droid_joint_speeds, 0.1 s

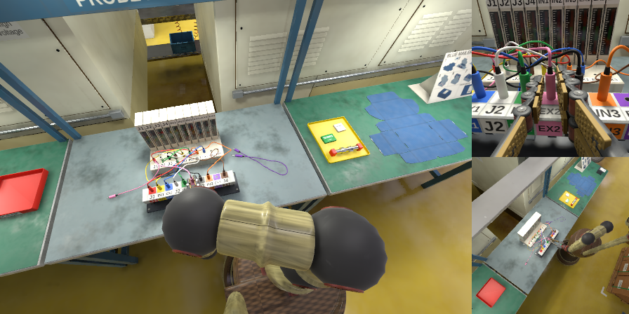R joints -66 3 79 99 -119 84 0, 418 280 143, 99 9 -12, 9 -100 1, 18. Torso joints 248. Base. Camera 40 180 923, 50 -12 -85, -23 -97 0

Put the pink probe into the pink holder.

[-0.18, -0.15, -0.04, 0.18, 0.18, 0.00, 0.00, 0.82, 0.000, 0.000, 0.000, 0.00]
